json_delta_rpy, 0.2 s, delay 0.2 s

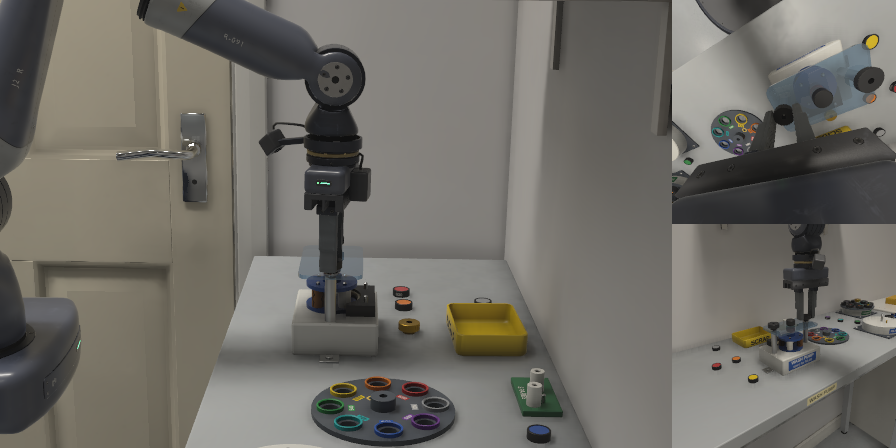R 513 6 975, -1 -1 -100, 19 98 -1, 26. Camera 499 -1178 1340, 2 96 -26, 100 -1 1

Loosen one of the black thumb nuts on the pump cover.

{"arm": {"position": {"x": 0.7, "y": 0.0, "z": 0.4}, "rotation": {"roll": 0.0, "pitch": -0.1, "yaw": -23.4}, "grip": 0.38}}
